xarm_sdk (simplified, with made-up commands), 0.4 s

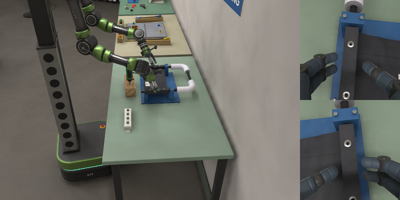R 533 -341 89, 44 -9 -89, -18 -98 0, 34, tips 0 -26 129, 12 25 130, -12 25 130. L 586 -27 102, 45 -8 -89, -17 -99 0, 41, tips 0 30 145, 12 -29 146, -12 -29 146. Base. Camera 151 -1790 1049, 18 80 -57, 97 -23 -1
right.set_servo_cartesian([533.4, -340.8, 89.1, 179.7, -26.7, -10.3])
right.set_gripper_position(230)
right.move_thumb(0.0, -26.4, 128.9)
right.move_index(11.5, 24.8, 130.4)
right.move_middle(-11.5, 24.8, 130.4)
left.set_servo_cartesian([586.3, -26.5, 102.3, 179.9, -27.3, -9.8])
left.set_gripper_position(279)
left.move_thumb(0.0, 29.7, 145.0)
left.move_index(11.5, -28.8, 146.4)
left.move_middle(-11.5, -28.7, 146.4)
base.move(0.0, 0.0, 0.0)

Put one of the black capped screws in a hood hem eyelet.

right.set_servo_cartesian([492.7, -361.1, 121.4, 182.2, -21.9, -22.9])
right.set_gripper_position(231)
right.move_thumb(0.0, -26.5, 128.8)
right.move_index(11.5, 24.3, 130.4)
right.move_middle(-11.5, 24.3, 130.4)
left.set_servo_cartesian([588.9, 13.2, 159.7, 176.1, -27.3, -8.0])
left.set_gripper_position(281)
left.move_thumb(0.0, 29.8, 144.9)
left.move_index(11.5, -28.9, 146.3)
left.move_middle(-11.5, -28.8, 146.3)
base.move(0.0, 0.1, 0.0)
